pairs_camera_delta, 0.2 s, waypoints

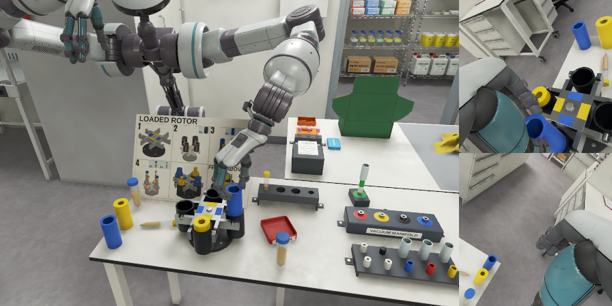R -389 -292 895, 3 87 50, -15 50 -86, 119, tips 21 -14 152, 30 130 154, 6 130 155. L 10 94 865, 2 87 49, 79 -31 53, 36, tips 21 -29 153, 30 -85 155, 6 -86 154. Base. Camera 698, -3 -87 -50

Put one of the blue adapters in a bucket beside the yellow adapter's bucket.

R: position x=+0 y=-1 z=+0 rotation rx=-0.1 ry=+0.0 rz=+0.0 thumb thumb_x=+0 thumb_y=+0 thumb_z=+0 | L: position x=+1 y=+27 z=+16 rotation rx=-0.1 ry=+0.4 rz=-0.2 grip=-14 thumb thumb_x=+2 thumb_y=-22 thumb_z=-5 index index_x=-1 index_y=+14 index_z=-3 middle middle_x=+1 middle_y=+7 middle_z=-2 | base forward=+0 left=+0 turn_left=+0.0
